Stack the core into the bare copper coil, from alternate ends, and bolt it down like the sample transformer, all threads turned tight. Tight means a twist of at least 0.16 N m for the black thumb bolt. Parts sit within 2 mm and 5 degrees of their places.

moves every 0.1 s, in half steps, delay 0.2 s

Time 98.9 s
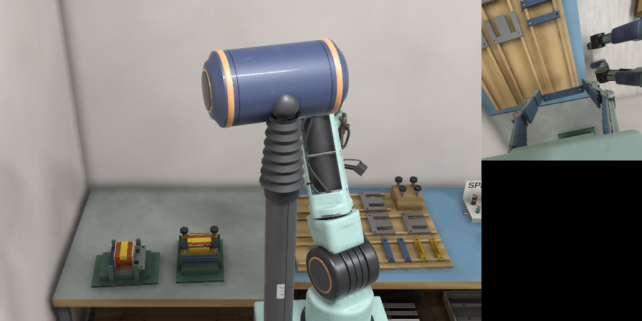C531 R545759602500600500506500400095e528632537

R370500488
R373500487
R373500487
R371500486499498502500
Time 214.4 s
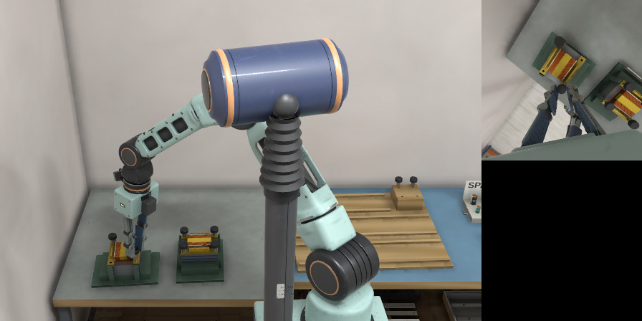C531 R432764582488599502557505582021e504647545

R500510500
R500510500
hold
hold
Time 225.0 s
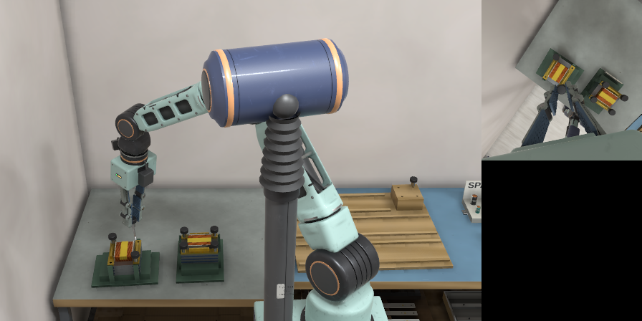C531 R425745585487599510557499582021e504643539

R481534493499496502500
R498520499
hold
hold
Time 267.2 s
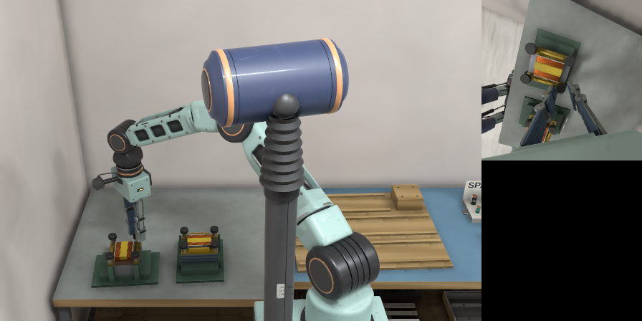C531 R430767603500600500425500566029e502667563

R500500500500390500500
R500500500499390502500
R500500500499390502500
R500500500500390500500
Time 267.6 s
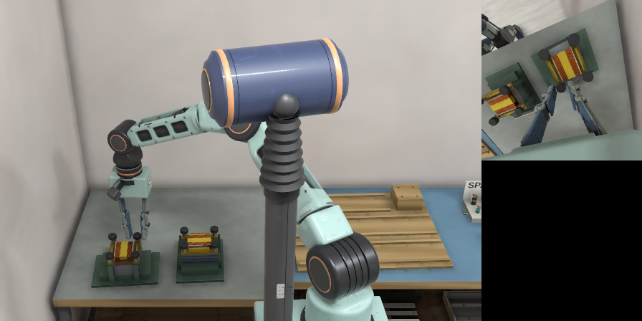C531 R430767603500600500401500488029e505669568

R498500499500394500483
R500500500499428502500
R500500500499470502500
hold
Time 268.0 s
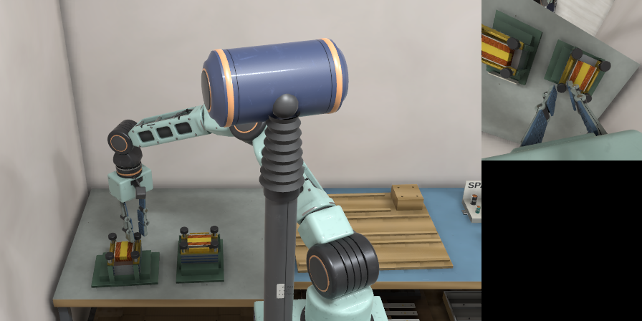C531 R430767603500600500433500426022e507672571

hold
hold
R500502500501546498500
R500502500501588498500
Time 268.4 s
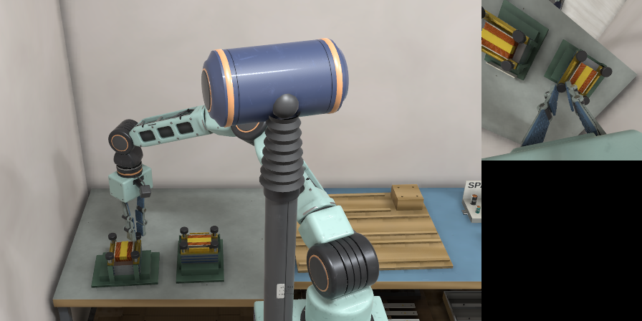C531 R430767603500600500435500424021e507672571

R501502498501602498500
R501502498501604498500e490490488
R501502498501604498500
R498502499499602497500
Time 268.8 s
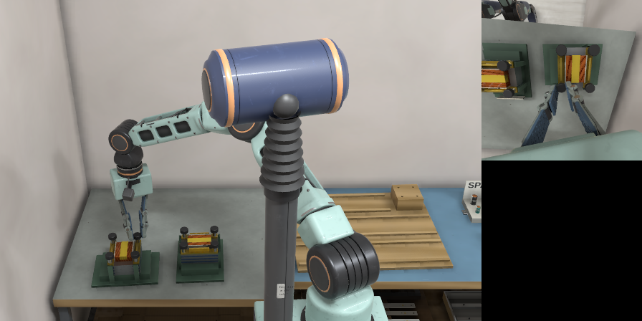C531 R430767603500600500401500486021e505669568

R498502499499602497500
R498502499501602498500
R498502499501604498500
R496502499501604498500
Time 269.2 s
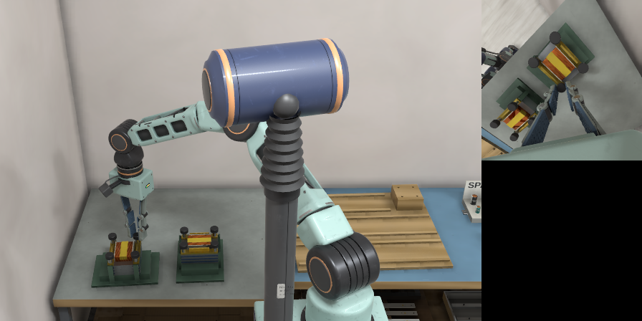C531 R430767603500600500420500560021e503667564

R496502500501602498500
R496502500500602500500
R495502502502602501500
R495502502502604501500
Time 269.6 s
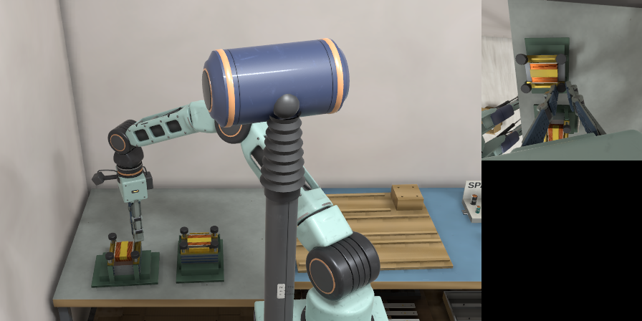C531 R431767603500600500485501599021e499665560

R495502502503602499500
R496502505503602499500
R496502505502604501500
R496502505502604501500
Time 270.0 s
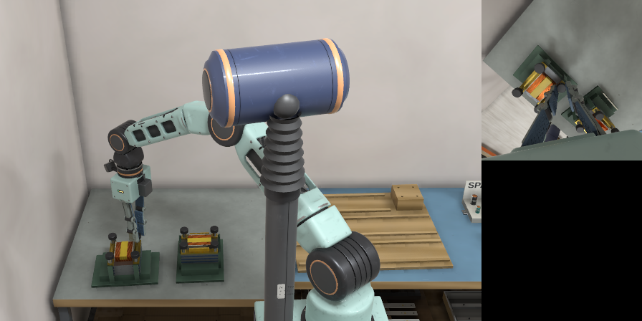C531 R430767602501600499559500580021e495663556

R498502506503604499500
R497502507503604499500
R497502507503604499500
R499502508503604499500
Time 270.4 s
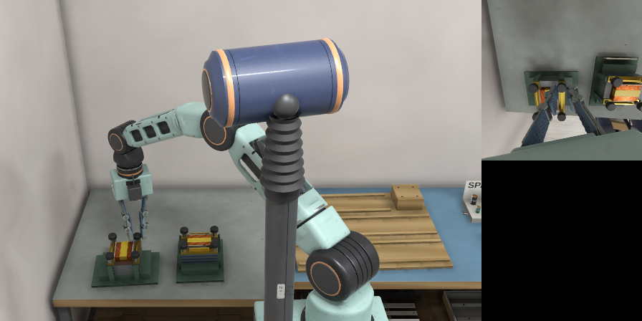C531 R430767602500600499599500514021e492663552

R499502508503602499500
R500502506503604497500
R502502507503604497500
R502500507503604499500
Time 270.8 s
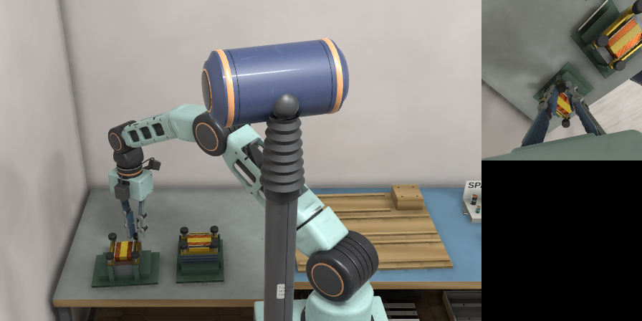C531 R430767602500600499580499440021e488663547

R502500507503602499500
R502500507503602499500
R500500504503604499500
R498500506503600499500
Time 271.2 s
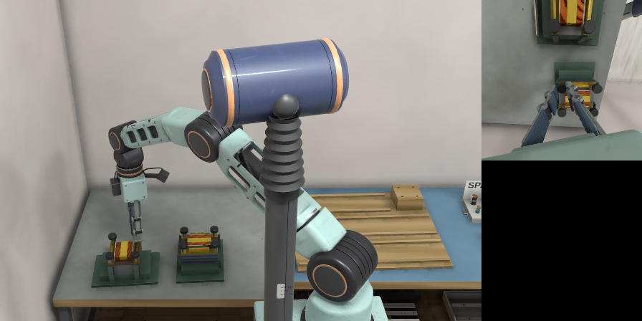C531 R430767602500600499515499401021e485664543

R498500506503576499500
R500500500500492500500
hold
hold
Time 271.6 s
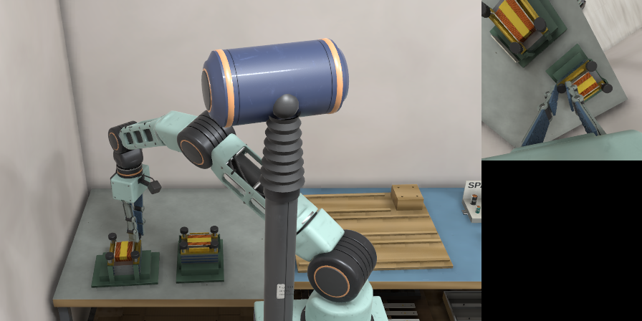C531 R430767602500600499475499403021e483664541

hold
hold
R502500501500498500514
hold
R500500500
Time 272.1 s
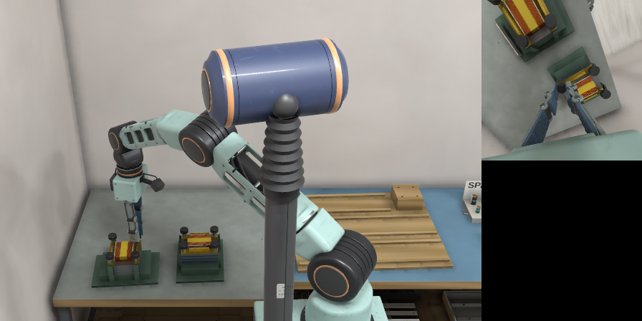C531 R430767602500600499480499402020e483664541

hold
R498500499500498500500
R500490500500462500500
R500476500500418500500
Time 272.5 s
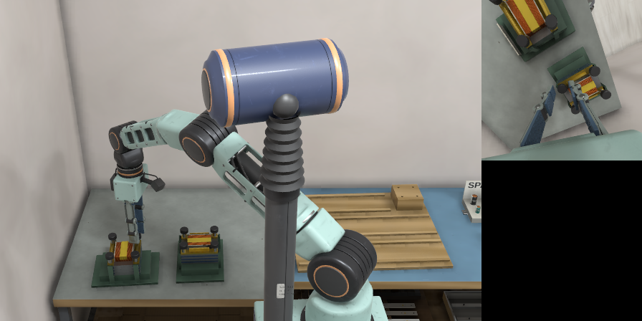C531 R430767602500600499481499402035e483664541

R499470497500394500500
R496476494499388502500
R489490485497388501500
R483496477500390500500
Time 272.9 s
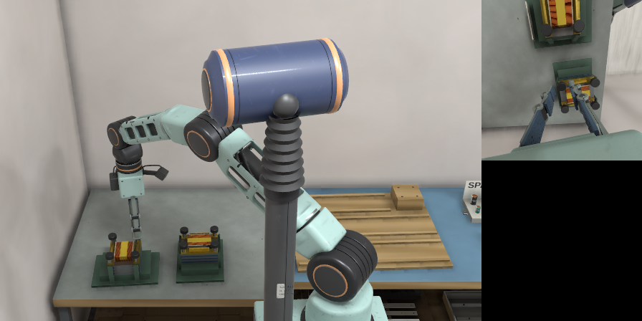C531 R430762602500600500542500409035e487661544

R477500466500388500500
R473500458500388500500
R472502455500390500500
R470500455499390502500
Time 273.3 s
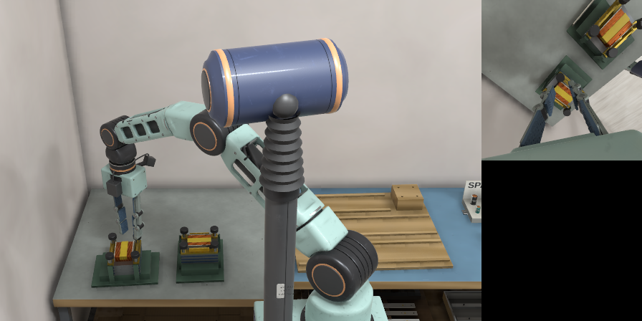C531 R426761596501600500596499472035e489660544

R470500455497390501500
R473500458498390499500
R478500466500388500500
R484500475499388502500
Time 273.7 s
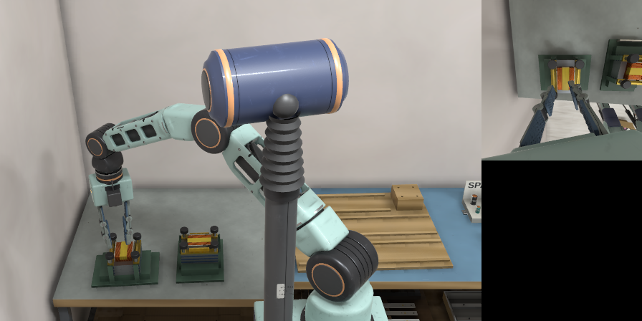C531 R419761586500600500585499553035e489660545

R490500486497390501500
R496502494497390501500
R498500499499388502500
R500500500500390500500
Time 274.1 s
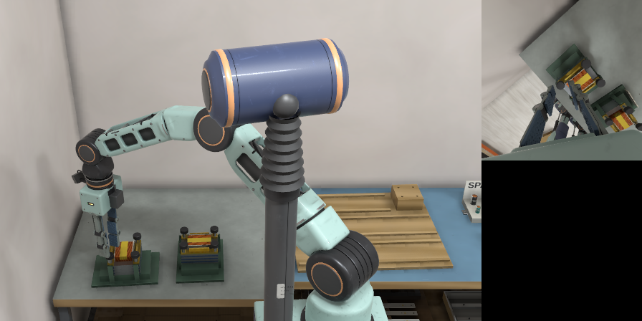C531 R416761581500600500516500599035e491661548

R501500498500388500500
R500500500499390502500
R500500500499390502500
R500500500500388500500
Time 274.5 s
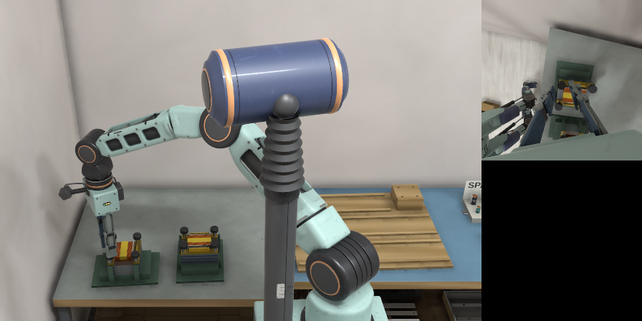C531 R416761581500600500437500578035e494663553

R500502500500388500500
R500500500498390499500
R500500500499390502500
R500500500499390502500
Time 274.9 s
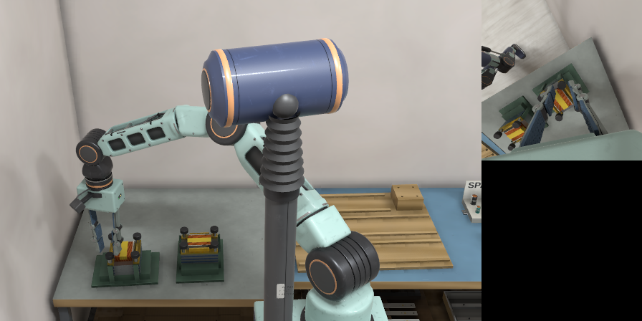C531 R416761582500600500400500504035e496666558

R500500500500390500500
R498500499500392500500
R500500500499428502500
R502500501499472502500
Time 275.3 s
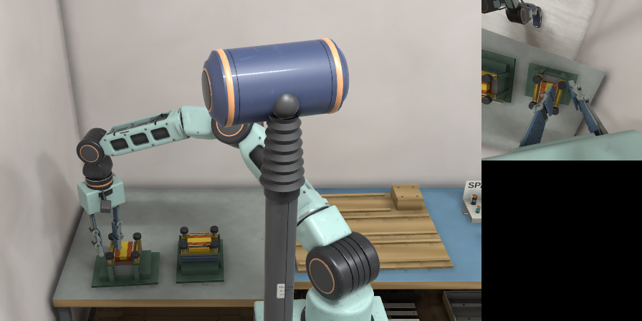C531 R416761581500600500430500428035e498669562

R500502500500494500500
R498500499
R500500500500500500497
R500508500
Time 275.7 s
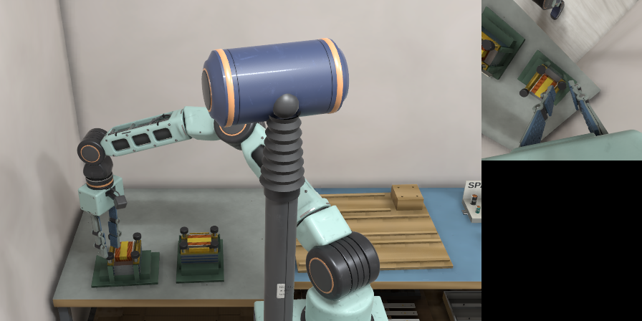C531 R416761582500600500449500414035e498670563

R500518500500502500497
R499524497
R499522497500500500483
R500514500
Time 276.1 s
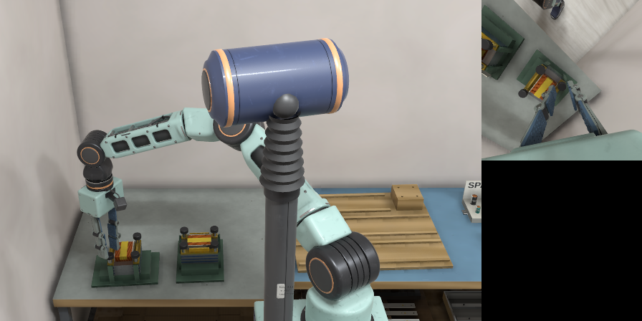C531 R416764582500600500448500415030e498671563

hold
hold
R500502500500502500500
R500504500500538500500
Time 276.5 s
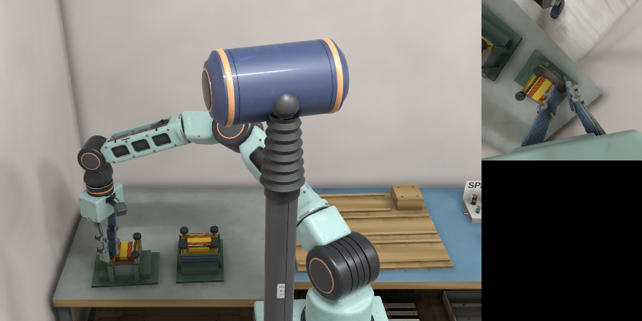C531 R416766581500600500448500414021e497671563

R500504500500582500500
R500504500501604498500
R500504500501610498500
R500504500501612498500
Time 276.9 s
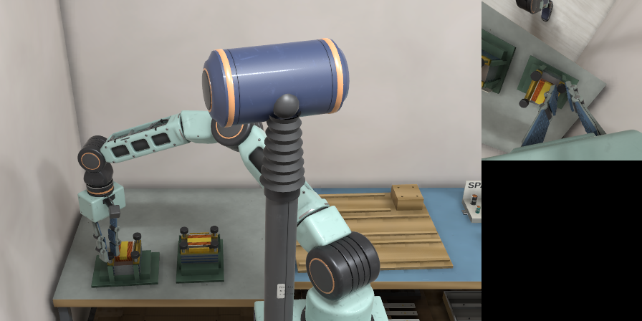C531 R416766581500600500419500441021e496669561

R500504500501612498500
R500504500501612498500
R500504500501612498500
R500504500501612498500
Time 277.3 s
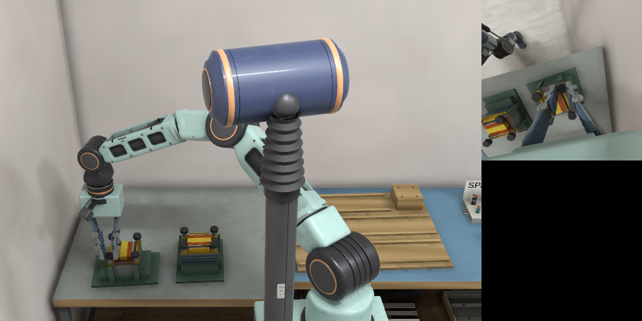C531 R416766581499600500402499520021e494666556

R500504500499612497500
R502504501499612497500
R502504501501612498500
R502504501501612498500
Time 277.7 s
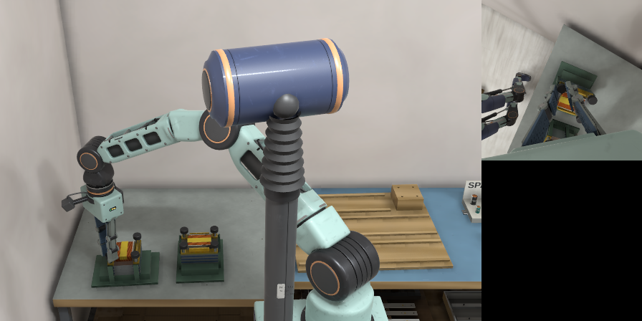C531 R416766581500600500450500587021e491663551

R502504501501612498500e487498482
R502504501501612498500
R501504503501612498500
R501504503501614498500
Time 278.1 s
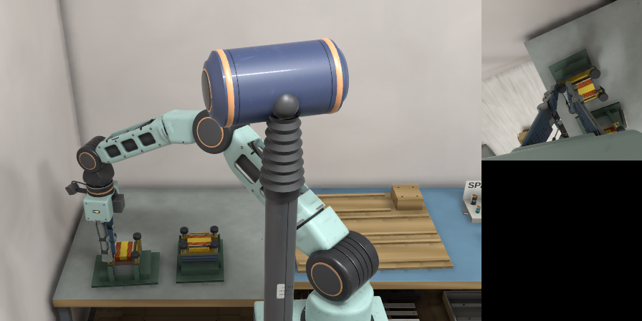C531 R416766581500600500531500595021e489662547

R501504503501612498500
R501504503501610498500
R501504503501612498500
R501504503501614498500
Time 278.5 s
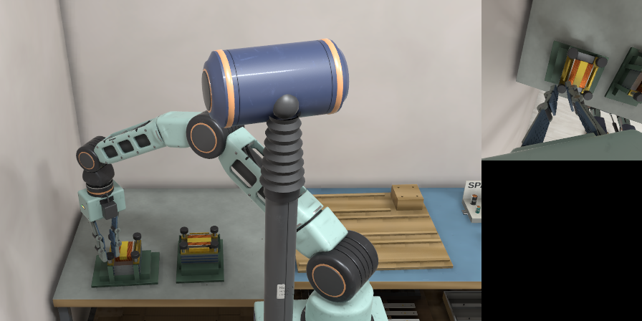C531 R416766581500600500591500541021e486662542

R501504503501612498500
R501504503501612498500
R501504503501610498500
R501502503501612496500
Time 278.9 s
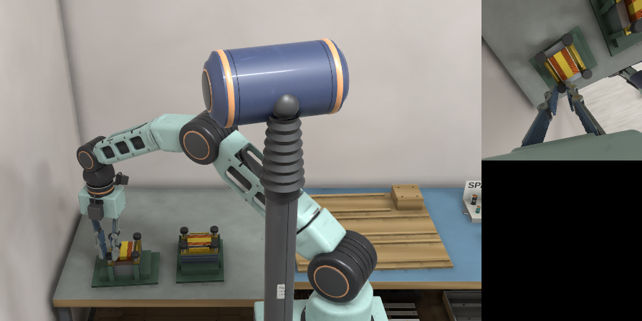C531 R416766581499600499591500459021e483661536

R501502503501612496500
R501502503501610498500
R501502503503610499500
R501502503503612499500
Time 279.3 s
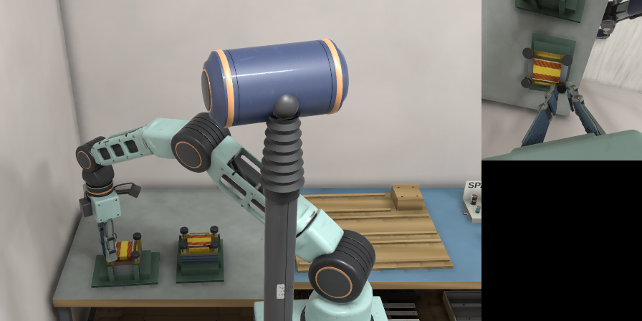C531 R416766581500600499530499405021e479663531

R500502504503610499500
R500502504503574499500
hold
hold
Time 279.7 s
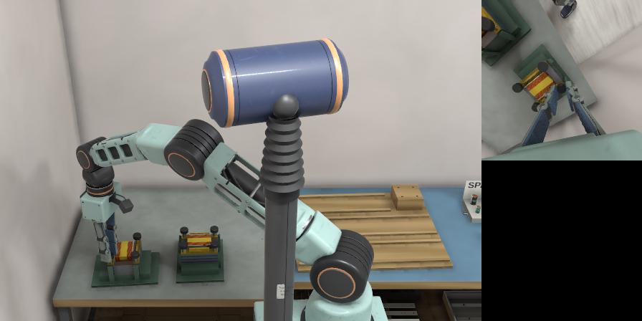C531 R416766581500600499453499412021e476664527

R500502504500500500500
hold
R500500500
hold
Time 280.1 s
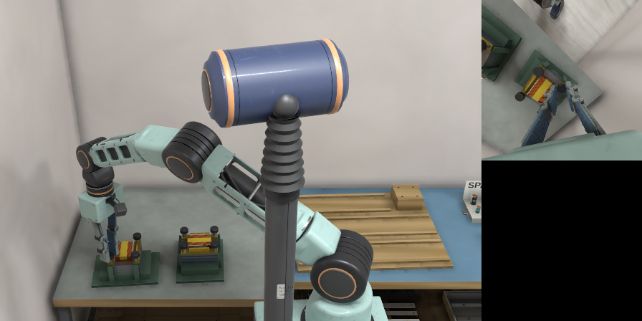C531 R416766581500600499448499415021e476664527

hold
hold
R499500502500500500510
R499500502500500500508
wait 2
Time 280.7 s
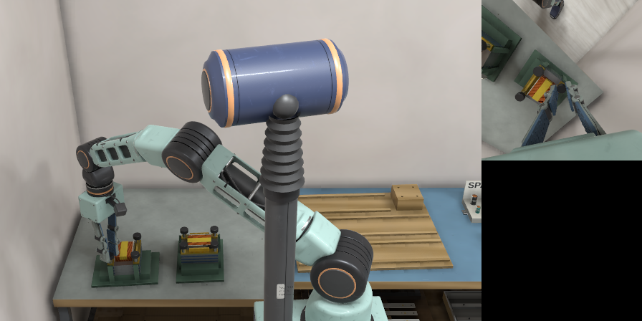C531 R416766581500600499448499415025e476664527

hold
R500502500500470500500
R502502501502426501500
R501500503500400500500
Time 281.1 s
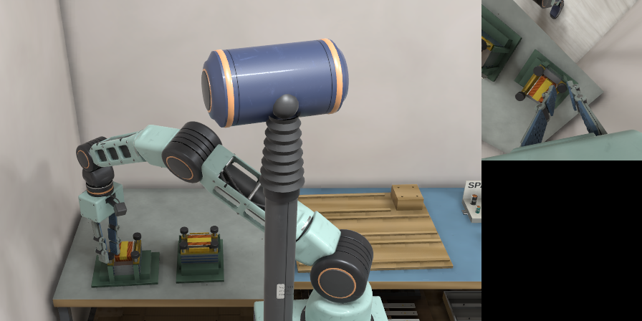C531 R416766581500600499456500410029e477664527

R500500500500392500500
R498500499499390502500
R500500500500390500500
R502500501500390500500
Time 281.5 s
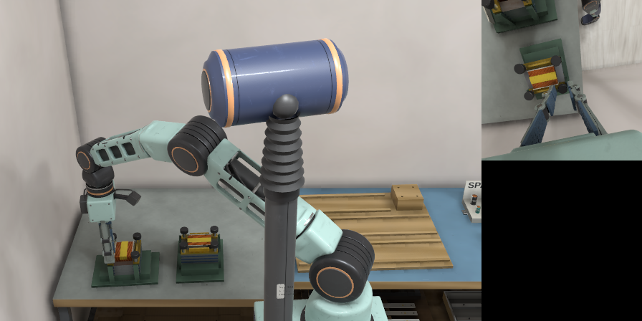C531 R416766581500600500533500406029e480662532

R500500500498390499500
R500500500498390499500
R500500500497390501500
R501500498499390502500
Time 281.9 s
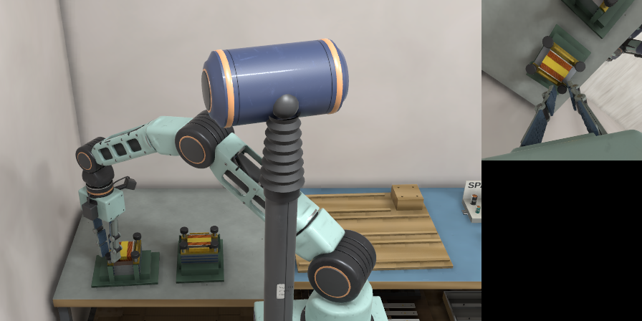C531 R416766582501600500592500462029e483662537

R500500500500390500500
R500500500500390500500
R500500500497390501500
R501500498497390501500
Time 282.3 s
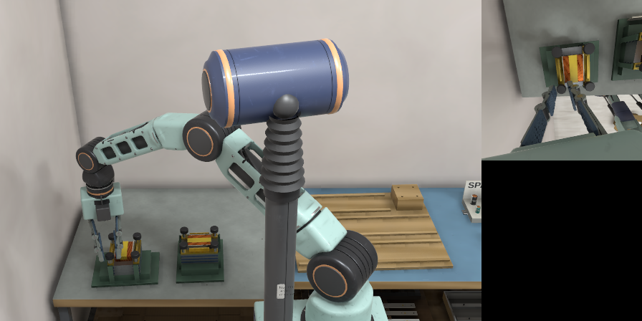C531 R416766581500600500590500543029e486662542

R500500500500392500500
R500502500500392500500
R500502500500390500500
R500500500499390502500
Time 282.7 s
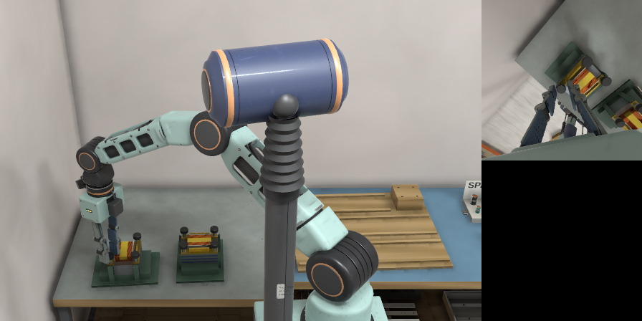C531 R416766581500600500528500596029e489663548

R498498499499390502500
R500500500500390500500
R500502500500390500500
R501500498498392499500
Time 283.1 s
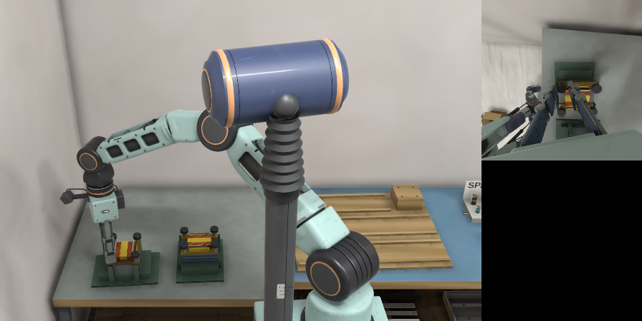C531 R416766582500600500447500585029e492664553

R500500500500390500500
R500500500499390502500
R501500498497390501500
R500500500499392502500
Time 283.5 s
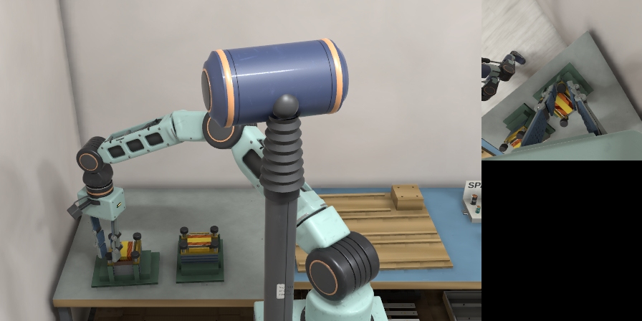C531 R416766581500600500402500518029e494667557

R500500500500390500500
R500500500500390500500
R499500502499390502483
R500502500499420502500
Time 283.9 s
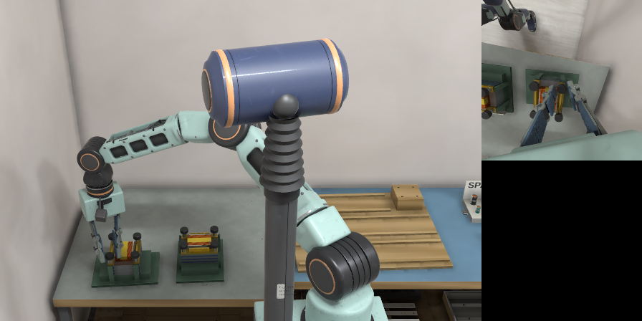C531 R416766581500600500421500439029e496670562

R500500500500464500500
hold
hold
hold
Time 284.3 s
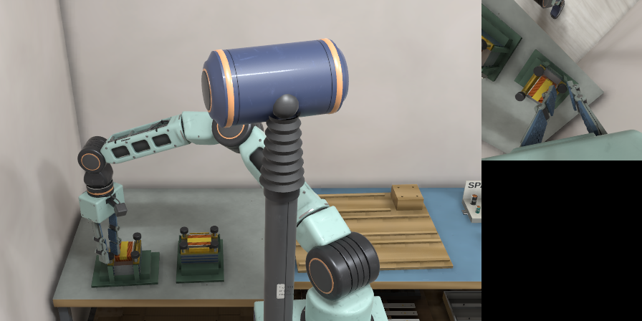C531 R416766582500600500448500414027e497672563

hold
hold
hold
R500502500500530500500
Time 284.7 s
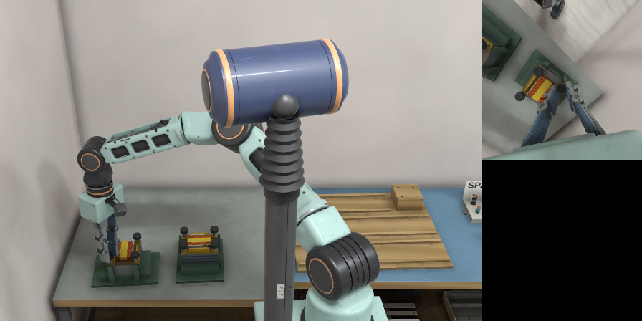C531 R416766581500600500448500414021e497672563

R500502500500574500500
R500502500500602500500
R500502500501608498500
R500502500501608498500
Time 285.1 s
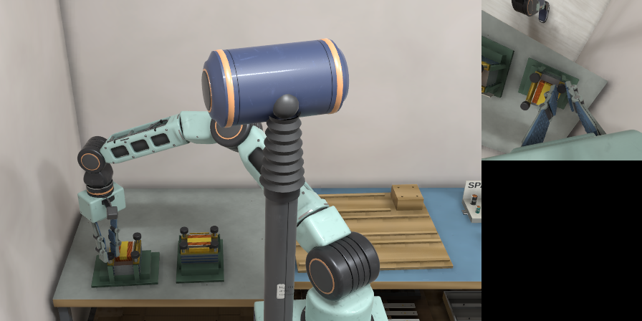C531 R416766581500600500415500448021e496670561

R500502500501610498500
R500502500501612498500
R500502500501610498500
R500502500501608496500
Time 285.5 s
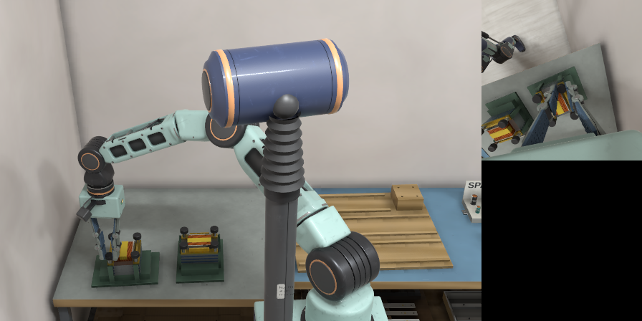C531 R416766581499600500404499528021e494666556

R500502500499610497500
R500502500499610497500
R502502501501612498500
R502502501501610498500
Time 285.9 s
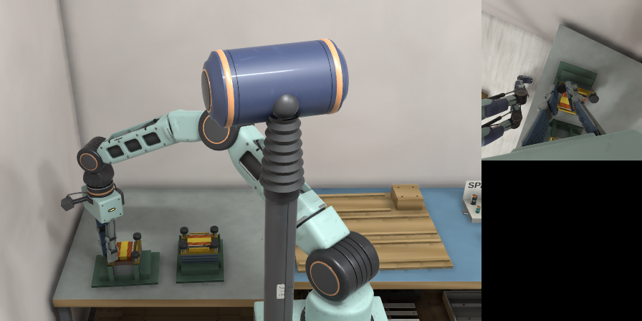C531 R416766581500600500456500590021e491664551

R501502503501610498500
R501502503501610498500
R501502503501610498500
R501502503501610498500
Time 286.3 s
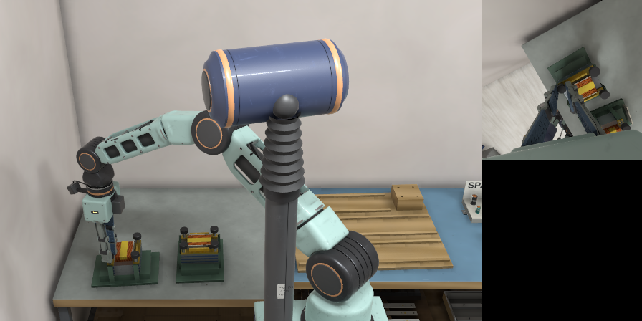C531 R416766581500600500538500593021e488662546

R501502503501610498500
R501502503503610499500
R501502503503610499500
R501502503501610498500
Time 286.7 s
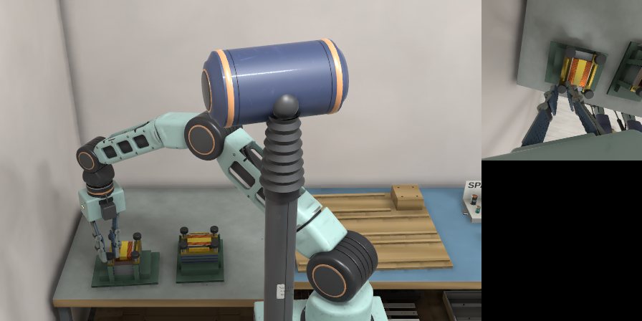C531 R416766581500600499594501534021e485662541

R501502503501610498500
R501502503501610496500
R501502503501610496500
R501500503503612499500
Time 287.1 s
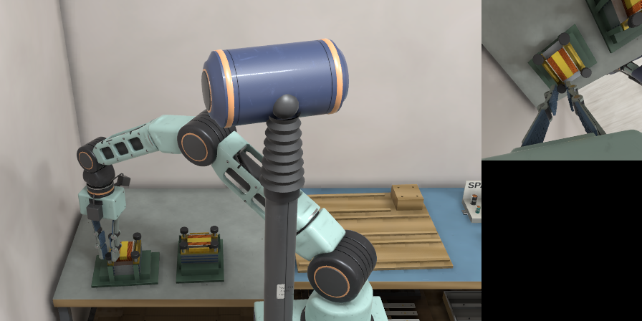C531 R416766581500600499588500453021e482662536

R501500503503610499500
R501500503503610499500
R501500503503610499500
R501500503503608499500
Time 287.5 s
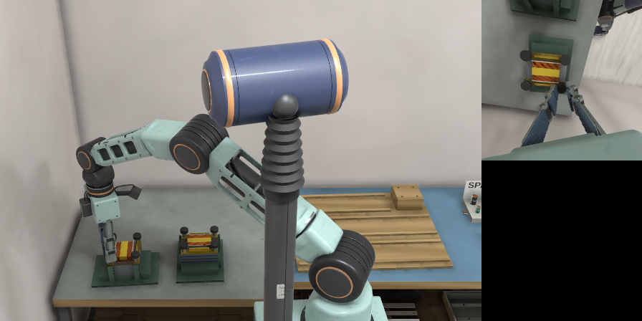C531 R416767581500600499523499403021e479663531

R500500504503608499500
R500500504503582499500
R500500504503536499500
hold
